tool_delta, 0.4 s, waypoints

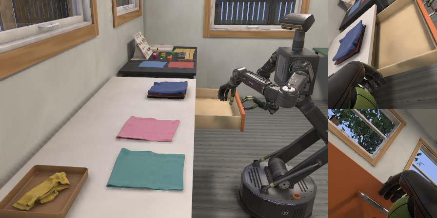R 611 815 2070, -91 39 14, -39 -92 3, 42, tips 15 18 124, 21 75 125, 4 75 125, -12 76 122, -28 78 109. L 384 621 1646, -8 100 -3, 29 0 -96, 50, tips 15 -14 124, 21 -79 125, 4 -80 125, -12 -79 122, -27 -82 109. Base. Camera 1534, 0 38 93, 100 0 0

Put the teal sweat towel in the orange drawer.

R500499480506504501501t500500500i500500500m500500499r500500500l500500500 L500500500500500501499t500500500i500500500m500500500r500500500l500500500 B500500500
